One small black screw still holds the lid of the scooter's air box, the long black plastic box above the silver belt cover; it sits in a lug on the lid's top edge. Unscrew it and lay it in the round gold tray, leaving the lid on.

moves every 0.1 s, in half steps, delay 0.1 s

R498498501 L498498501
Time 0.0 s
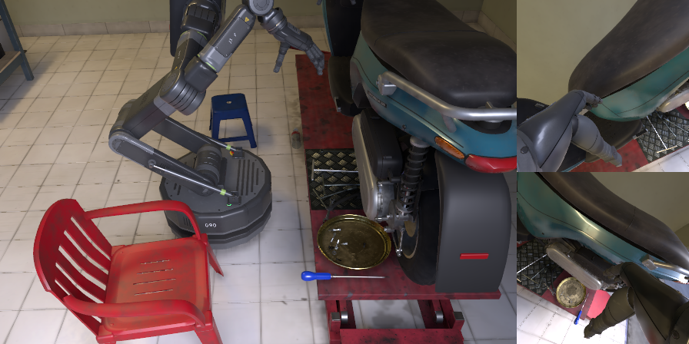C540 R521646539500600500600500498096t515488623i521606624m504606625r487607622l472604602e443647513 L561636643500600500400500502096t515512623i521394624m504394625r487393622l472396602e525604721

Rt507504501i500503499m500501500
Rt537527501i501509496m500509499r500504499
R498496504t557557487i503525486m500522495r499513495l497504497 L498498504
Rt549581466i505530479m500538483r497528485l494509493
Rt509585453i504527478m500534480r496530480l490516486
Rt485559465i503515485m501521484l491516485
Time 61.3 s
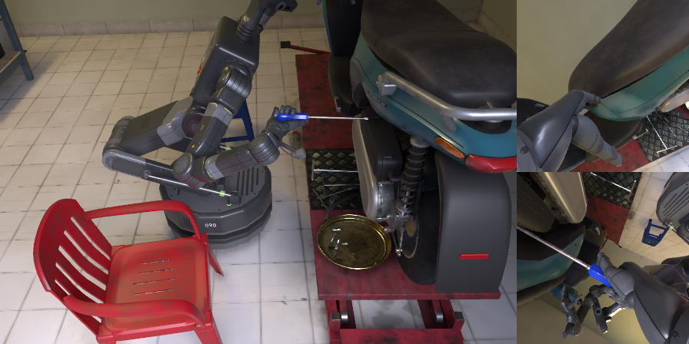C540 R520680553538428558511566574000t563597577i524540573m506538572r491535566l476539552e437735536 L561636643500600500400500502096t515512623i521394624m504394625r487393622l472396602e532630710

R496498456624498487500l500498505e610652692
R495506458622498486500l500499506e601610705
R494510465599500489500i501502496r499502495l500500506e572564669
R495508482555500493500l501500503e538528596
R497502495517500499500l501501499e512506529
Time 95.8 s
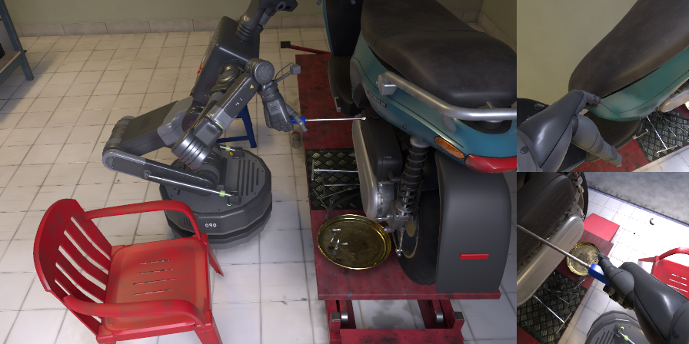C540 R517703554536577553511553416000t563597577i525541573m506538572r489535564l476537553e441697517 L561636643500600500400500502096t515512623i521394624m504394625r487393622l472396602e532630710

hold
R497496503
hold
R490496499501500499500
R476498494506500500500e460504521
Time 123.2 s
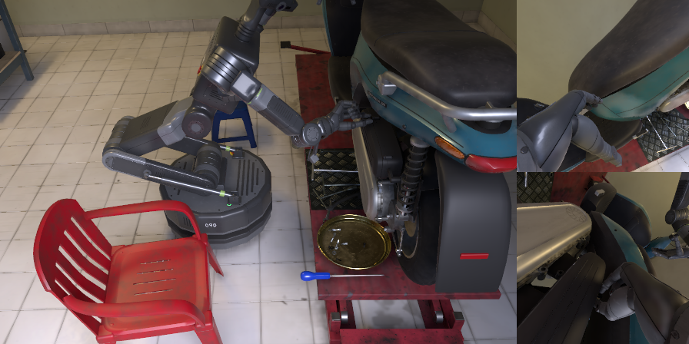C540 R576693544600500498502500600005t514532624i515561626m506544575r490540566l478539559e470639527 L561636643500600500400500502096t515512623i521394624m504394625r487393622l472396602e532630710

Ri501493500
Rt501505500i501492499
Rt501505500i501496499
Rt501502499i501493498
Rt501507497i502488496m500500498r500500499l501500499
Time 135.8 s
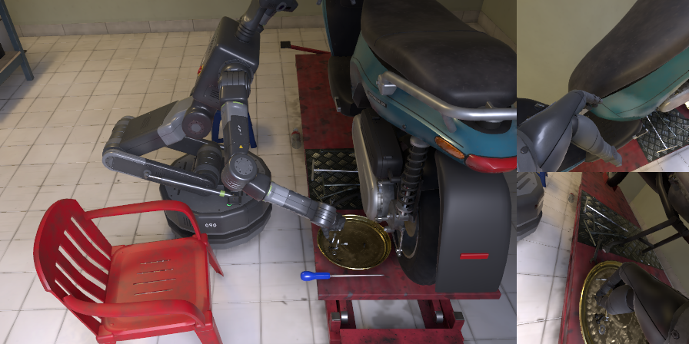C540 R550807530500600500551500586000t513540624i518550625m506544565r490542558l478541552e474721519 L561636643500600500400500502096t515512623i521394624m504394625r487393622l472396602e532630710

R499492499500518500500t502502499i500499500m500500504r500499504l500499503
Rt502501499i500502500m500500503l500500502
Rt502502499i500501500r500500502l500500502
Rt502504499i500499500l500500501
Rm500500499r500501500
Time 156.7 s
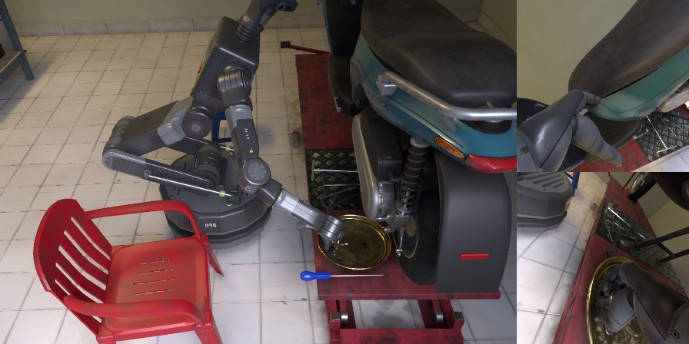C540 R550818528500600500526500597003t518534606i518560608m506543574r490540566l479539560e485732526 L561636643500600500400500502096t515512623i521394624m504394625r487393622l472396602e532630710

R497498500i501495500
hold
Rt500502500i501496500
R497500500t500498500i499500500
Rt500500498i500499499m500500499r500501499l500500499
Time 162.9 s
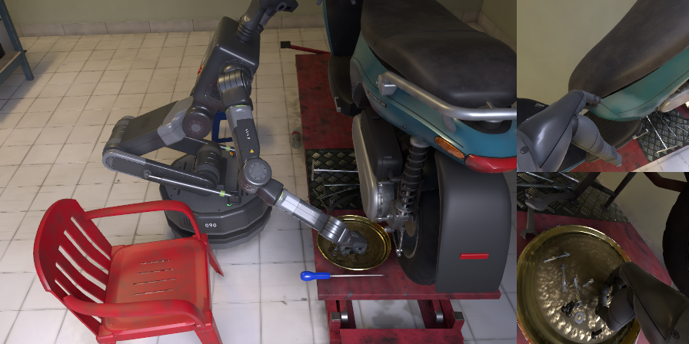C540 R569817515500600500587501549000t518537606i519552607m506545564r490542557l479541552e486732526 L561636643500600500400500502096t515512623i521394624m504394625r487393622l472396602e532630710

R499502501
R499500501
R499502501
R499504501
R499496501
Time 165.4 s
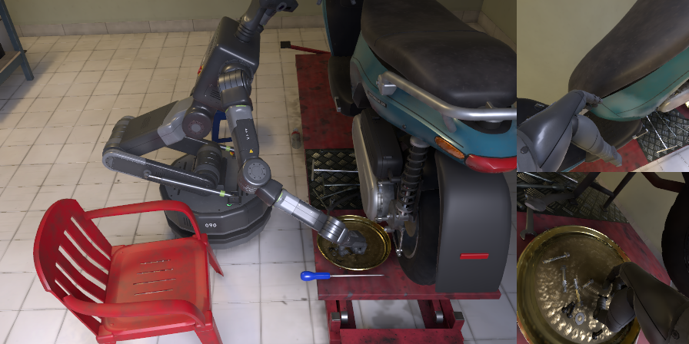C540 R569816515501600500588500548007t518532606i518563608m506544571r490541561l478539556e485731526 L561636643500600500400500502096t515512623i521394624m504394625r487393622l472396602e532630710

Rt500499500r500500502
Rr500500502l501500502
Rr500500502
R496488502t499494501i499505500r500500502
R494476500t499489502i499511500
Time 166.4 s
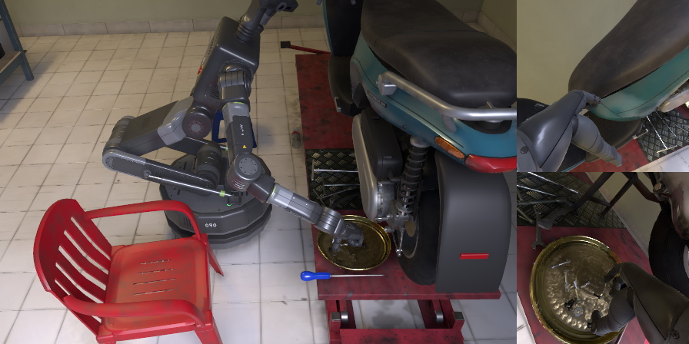C540 R562803515501600499587500550042t515507620i515585620m506543574r490540566l479539560e476718518 L561636643500600500400500502096t515512623i521394624m504394625r487393622l472396602e532630710

R425430500500492500500
R429440501501490501500e481376473
R442450502501492501500t501499500
R452460503501494501500e535382488
R456464504501496501500e535402499
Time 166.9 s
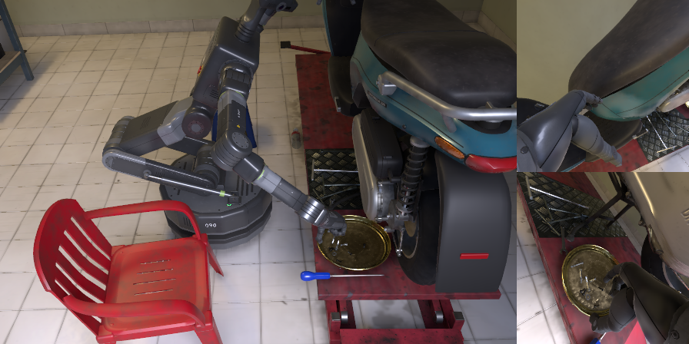C540 R548791514500600499583500555044t515506621i515588622m506543574r490540566l479539560e471694512 L561636643500600500400500502096t515512623i521394624m504394625r487393622l472396602e532630710

R455460500500496500500e519420503 Le499496499
R449454500501494499500e505430507
R445454499501494499500
R452460500
R462470501
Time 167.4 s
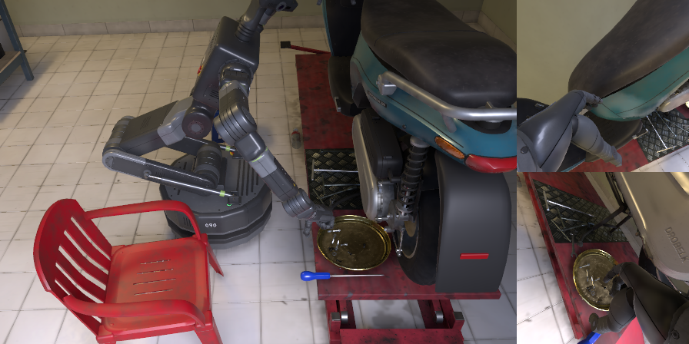C540 R537782513501600500581500559044t515506621i515588622m506543574r490540566l479539560e476673513 L561636643500600500400500502096t515512623i521394624m504394625r487393622l472396602e531630710

R477484501501498501500
hold
hold
hold
hold
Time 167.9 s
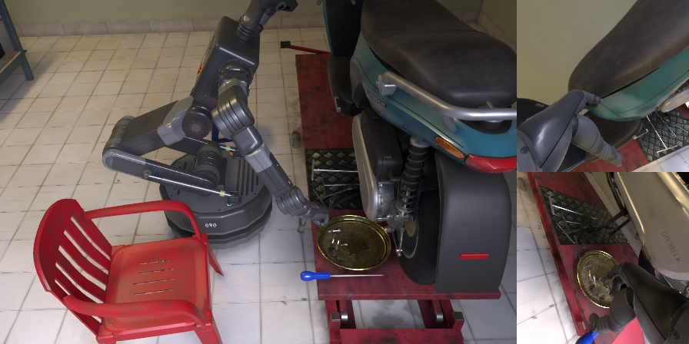C540 R533779512500600500580500560044t515506621i515588622m506543574r490540566l479539560e474668514 L561636643500600500400500502096t515512623i521394624m504394625r487393622l472396602e531630710

hold
hold
hold
hold
hold
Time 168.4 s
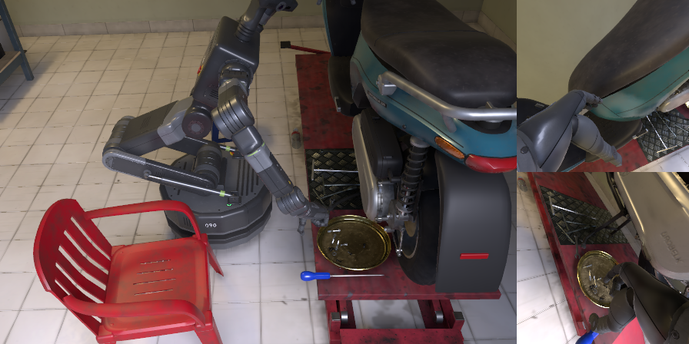C540 R533779512500600500580500560044t515506621i515588622m506543574r490540566l479539560e474668514 L561636643500600500400500502096t515512623i521394624m504394625r487393622l472396602e531630710

hold
hold
hold
hold
hold
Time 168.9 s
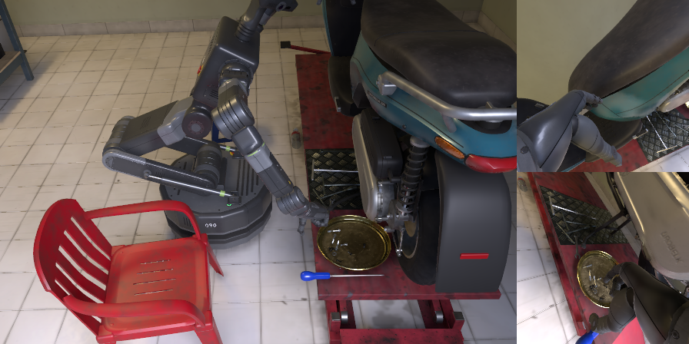C540 R533779512500600500580500560044t515506621i515588622m506543574r490540566l479539560e474668514 L561636643500600500400500502096t515512623i521394624m504394625r487393622l472396602e531630710

done
